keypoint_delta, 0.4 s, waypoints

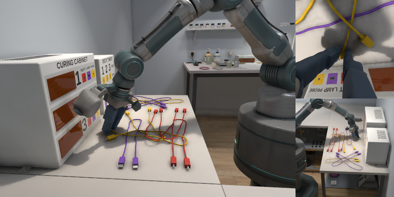R -152 297 605, -37 92 10, -50 -11 -86, 12. Base. Camera 314, -1 30 96, 100 3 0

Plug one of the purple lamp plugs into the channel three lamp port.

R501478500493500490505502510 B500500500
